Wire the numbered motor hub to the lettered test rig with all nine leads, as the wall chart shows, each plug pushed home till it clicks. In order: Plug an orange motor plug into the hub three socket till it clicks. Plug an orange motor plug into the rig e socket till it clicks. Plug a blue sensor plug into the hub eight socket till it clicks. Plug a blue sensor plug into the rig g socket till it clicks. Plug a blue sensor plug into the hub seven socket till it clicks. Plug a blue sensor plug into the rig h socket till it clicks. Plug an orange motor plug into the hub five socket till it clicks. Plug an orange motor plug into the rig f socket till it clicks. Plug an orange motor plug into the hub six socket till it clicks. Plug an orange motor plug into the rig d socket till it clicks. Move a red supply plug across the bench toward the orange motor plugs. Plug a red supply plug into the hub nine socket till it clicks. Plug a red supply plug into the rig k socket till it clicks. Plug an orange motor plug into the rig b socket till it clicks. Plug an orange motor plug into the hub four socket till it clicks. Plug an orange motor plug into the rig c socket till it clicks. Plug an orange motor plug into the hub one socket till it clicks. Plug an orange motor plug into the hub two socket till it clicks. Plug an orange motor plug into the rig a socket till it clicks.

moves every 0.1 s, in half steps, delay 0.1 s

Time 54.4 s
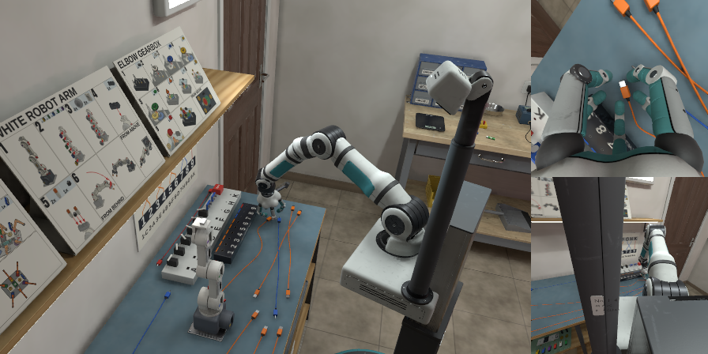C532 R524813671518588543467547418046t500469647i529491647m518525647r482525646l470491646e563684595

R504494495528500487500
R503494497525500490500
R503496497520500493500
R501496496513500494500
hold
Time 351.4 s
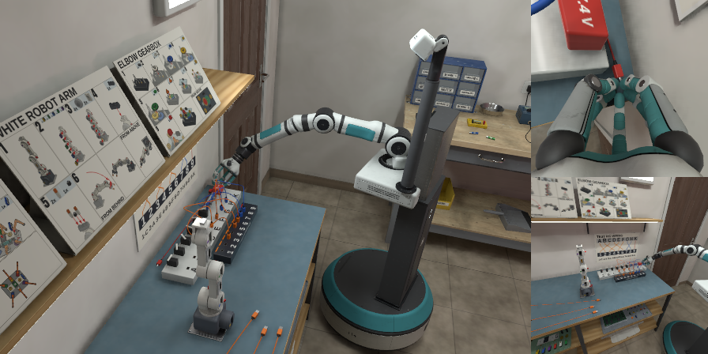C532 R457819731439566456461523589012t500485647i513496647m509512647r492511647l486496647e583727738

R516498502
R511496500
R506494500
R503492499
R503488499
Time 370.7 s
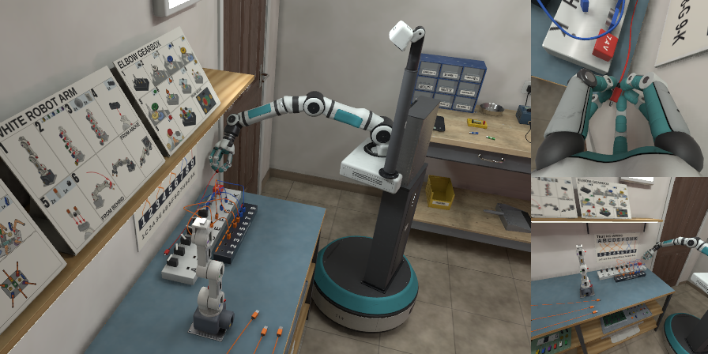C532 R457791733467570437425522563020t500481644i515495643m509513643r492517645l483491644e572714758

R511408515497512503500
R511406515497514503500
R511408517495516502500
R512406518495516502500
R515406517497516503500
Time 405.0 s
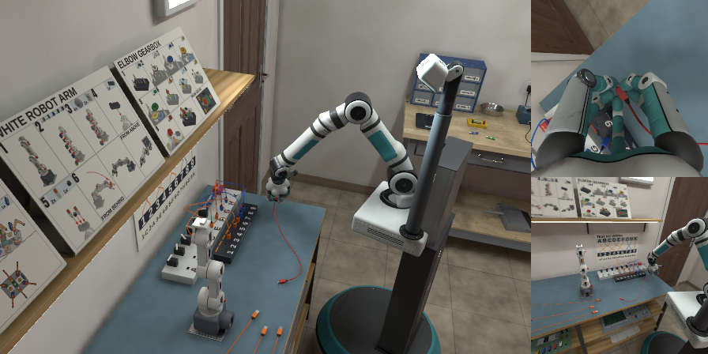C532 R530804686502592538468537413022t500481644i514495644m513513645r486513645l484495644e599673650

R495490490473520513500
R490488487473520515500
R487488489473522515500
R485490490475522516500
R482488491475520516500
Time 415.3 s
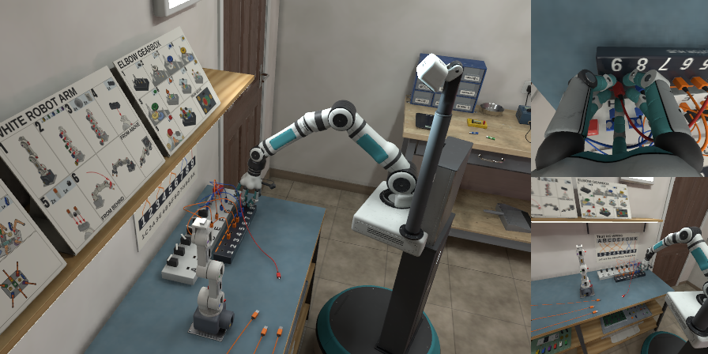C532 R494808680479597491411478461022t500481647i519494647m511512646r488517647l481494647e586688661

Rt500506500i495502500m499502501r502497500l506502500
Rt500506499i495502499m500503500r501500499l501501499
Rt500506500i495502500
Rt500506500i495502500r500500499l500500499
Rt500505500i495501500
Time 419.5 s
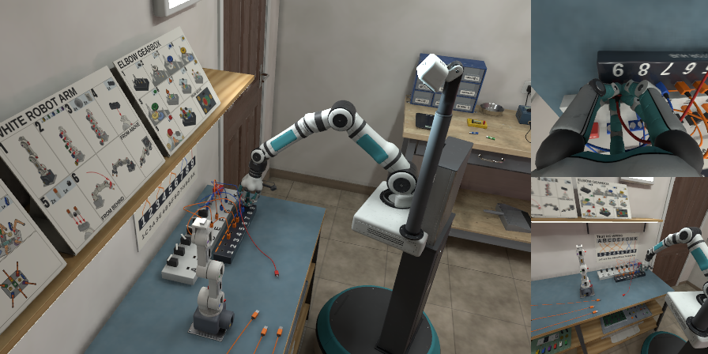C532 R495811680479597491411477461015t500486644i512499643m505514643r485511644l486491644e586688661

R504496500t500484502m513511504r497512503l486500503
Rt500495501m513509503r501507501l494500501
Rm512508503r503503500l499501500
R501494496t500502500m511508503l501501500
R501492496m511508503
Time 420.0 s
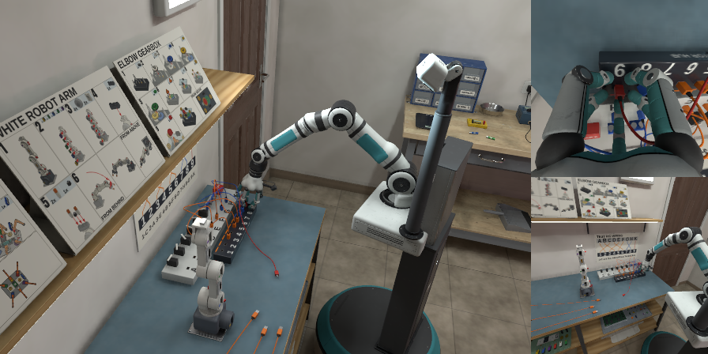C532 R495811681479597491411477461035t500473647i525492647m513519645r484522647l474491647e586688662

R501490496
R501484496m510508503
R501476496t500497500i503499500m511511503r498502500l497499500
R501466496t500494500i506498500m512514502r496505500l495498500
R508454495m511515502
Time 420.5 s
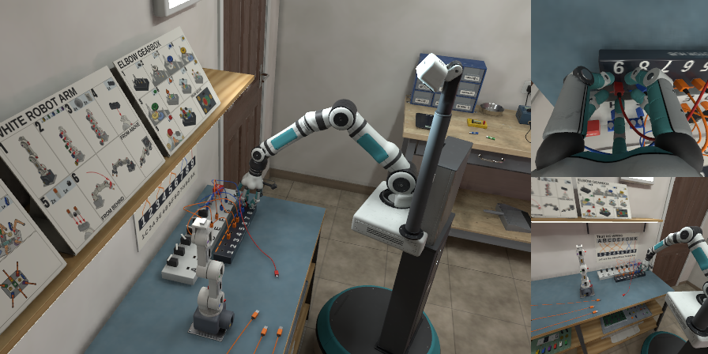C532 R495808680479597491411477461039t500472646i526492647m518521646r484522647l474492647e588686661

R525438490t500497500m509514502
R541432488
R547430488m496499500l499500500
R547432488m492493499
R547432488m492491498
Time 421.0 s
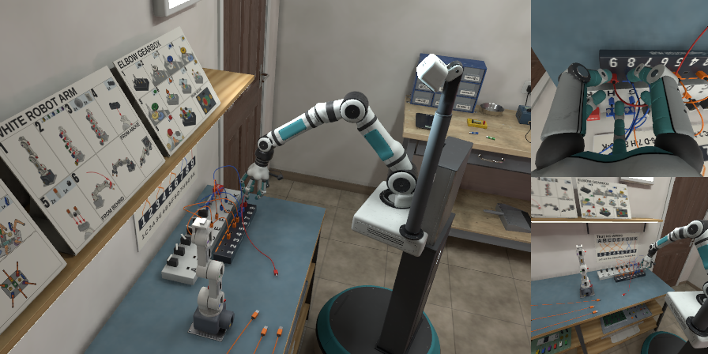C532 R504791677478597491411477461055t500468647i531490647m526534648r481526647l470490647e601673657

R546432486
R546432486
R547432488m499499500
R547430488
R540442490
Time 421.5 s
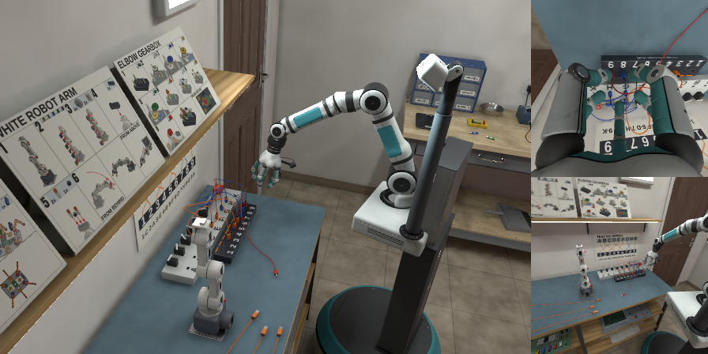C532 R516773674478597491411477461049t500468647i531490647m520526647r481526647l470490647e617663652

R524470494
hold
hold
R502498501
hold
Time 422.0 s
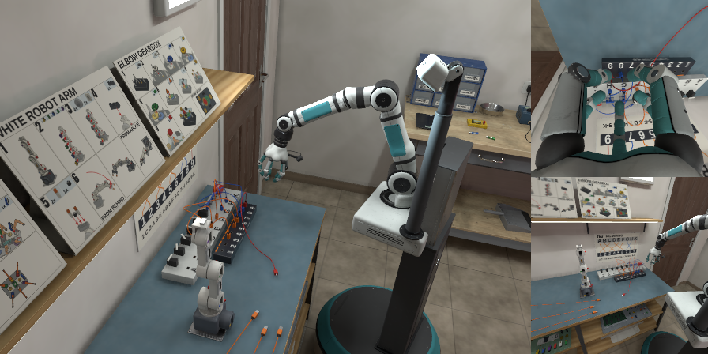C532 R520767673479597491411477461049t500468647i531490647m519526647r481526647l470490647e621661651

hold
R501504492496504499500t500501499i498500499m499499499r501499499l502500499
R499510480493510495500t500504499i493502498m496495498r504495498l506502498
R498516467488516491500t500501500i499500500m499499500r501499500l501500500
R497520458487522490500t500503500i496501499m497496499r503496499l504502499
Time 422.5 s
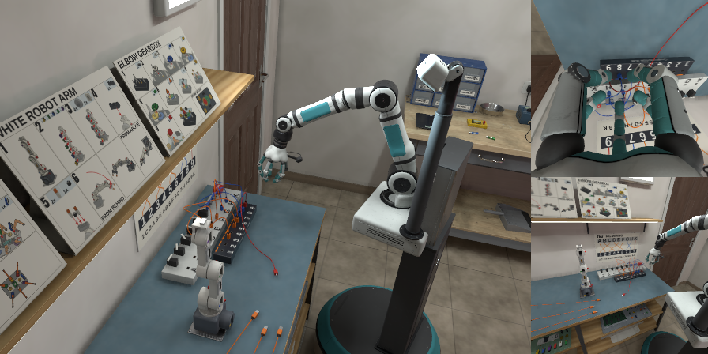C532 R519769669481598489409478466043t500470646i527491646m518524646r483524646l472491646e618662651

R500522451484526487500t500499501i503499501m501501501r499502501l498499501
R503522448484526485500
R503522448485526483500
R504522446484528481500t500499500
R502520445484528481500
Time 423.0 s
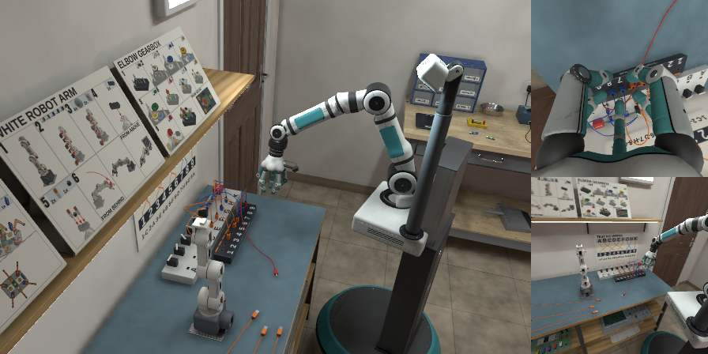C532 R519775655491597479401489492044t500470647i529490646m518524646r482525646l471490646e612665649

R505520444486526482500l499500500
R506518445486528482500
R505518444486528482500
R505518444486526482500
R506518446486526482500
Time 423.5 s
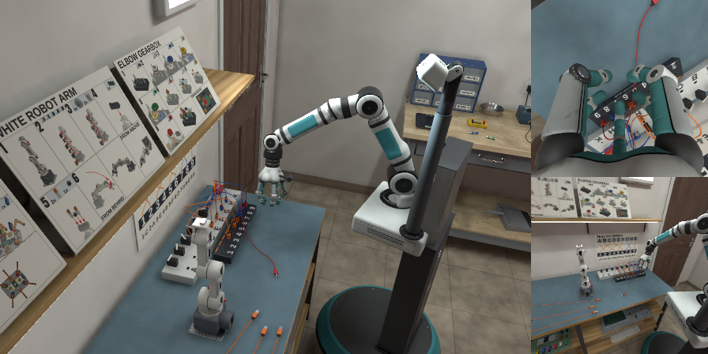C532 R520781639501594467402508519045t500469646i529490646m518524646r482525646l471490646e605669647

R506518446486528482500
R506518445486528480500
R506518445486526480500
R506516446486526480500
R506516446486526480500
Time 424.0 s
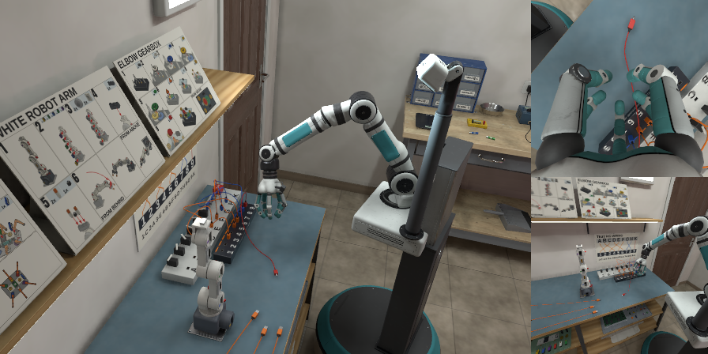C532 R521787624509589454413529541045t500469646i530490647m518524647r482525646l470490646e599673645

R506518446488526480500
R507520449489526479500
R507518449487526478500
R505520448487526478500
R504520450489528479500
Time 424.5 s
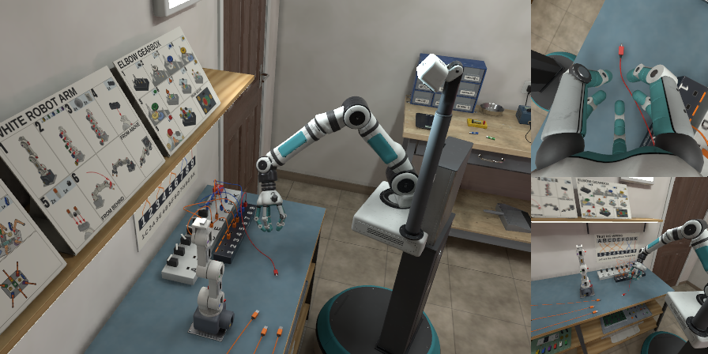C532 R522792607514579441437553557045t500469646i530490647m518524647r482525646l470490646e593678642

R506522451489526479500
R506522451487526478500
R505524453487526478500
R505526455489526479500
R506530457489526479500
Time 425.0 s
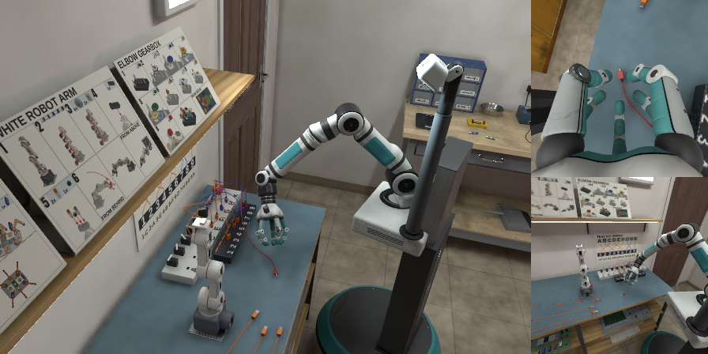C532 R523798594514571431462568562045t500469646i530490647m518524647r482525646l470490646e587683639

R505534459490526477500
R505538465491524479500
R505542472493520484500
R505540482495512490500
R504532491498506495500
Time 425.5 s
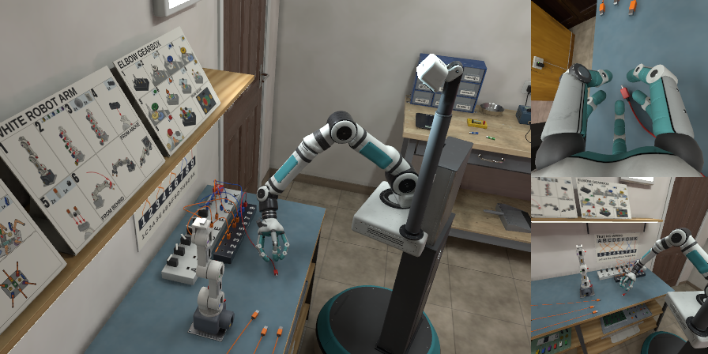C532 R523809584511563423489578562045t500469646i530490647m518524647r482525646l470490646e581691637

R503518497
hold
hold
hold
hold
R515508495500502500500
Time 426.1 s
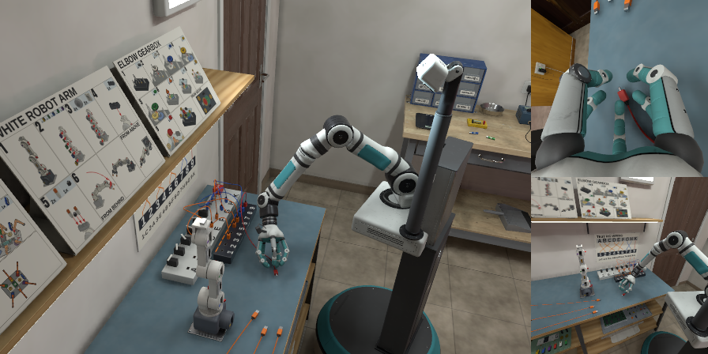C532 R524813584510562422491578561045t500469646i530490647m518524647r482525646l470490646e580693636

R525516490
R520522493500502500500
R510522497t500501500i499500500m499499500r500499500l501501500
R504516500t500505500i495502500m497496500r503496500l505502500
R503510503t500508500i492503500m495493500r505493500l508503500
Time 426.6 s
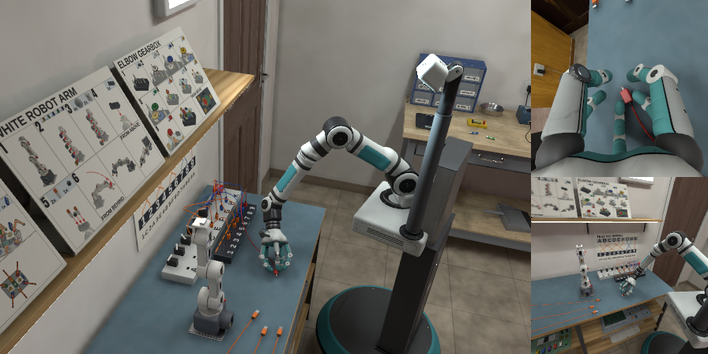C532 R527818582510562422493578562044t500470646i529490647m518524647r482524646l471491646e578695635

R503506503t500511500i490503500m493492500r506492500l510503500
R501504503t500511500i489504500m493491500r507492500l511503500
R501502503t500502499i498501499m498499499r502500499l502500499
R502502505t500500498i497501497m496497497r504498497l503501497
R502502505t500499498i497501497m495498496r504498496l502501497
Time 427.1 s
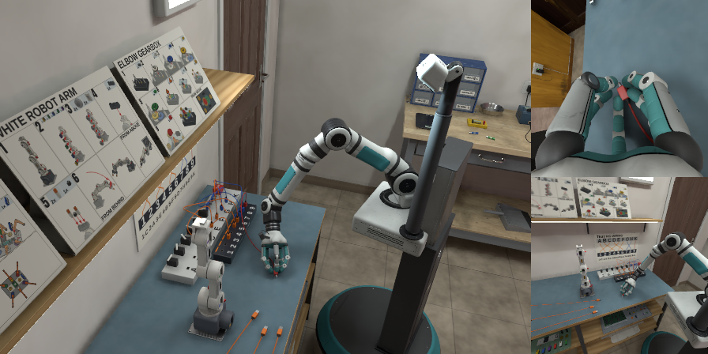C532 R527820583510562422492578562024t500481646i518494646m514515647r486515646l482494646e578696636

R503504503
R503504503i498500499
R502504505m496500498l501500499
R502504505
R502504505
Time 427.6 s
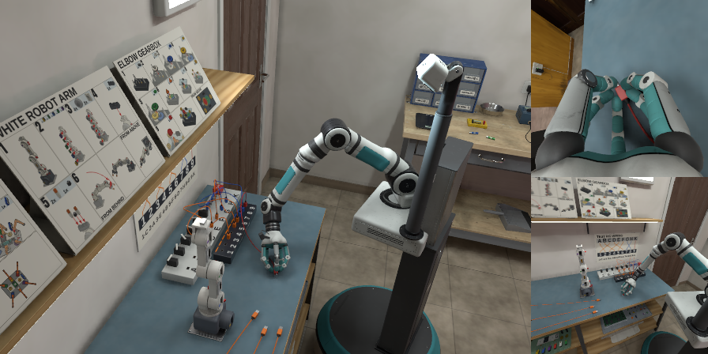C532 R527820584510562422492578562020t500481645i515495644m513511644r486511643l484495644e577696636

hold
R501500503m496503500
R502490501
R502476501
R502460501500500500500
